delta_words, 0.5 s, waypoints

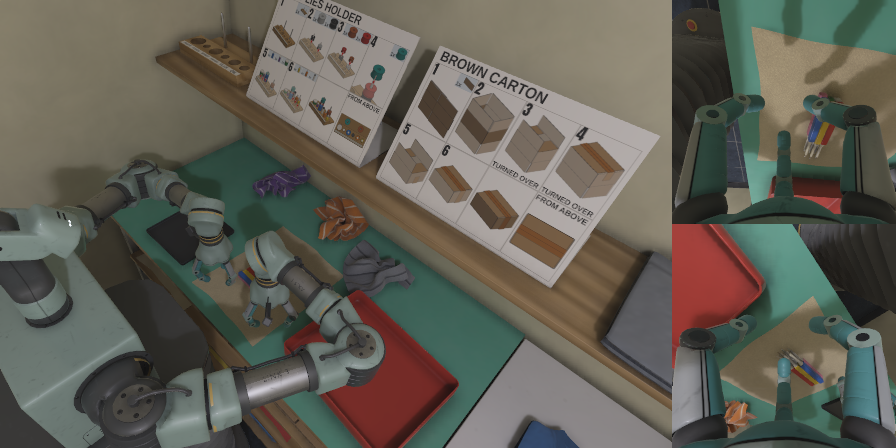R -102 934 589, 0 100 0, -89 0 45, 66, tips 0 -43 146, 35 20 146, -35 20 146. L -262 970 736, 0 100 0, 15 0 99, 51, tips 0 33 147, 29 -17 146, -30 -17 146. Base. Camera 1043, 4 71 70, 100 -6 0

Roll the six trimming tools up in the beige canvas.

R left 31 down 27 away 2 ccw 5 close 3t500501500i500500500m500500500 L left 20 down 8 near 5 ccw 10 close 3t500498500i499501501m502501501 B500500500
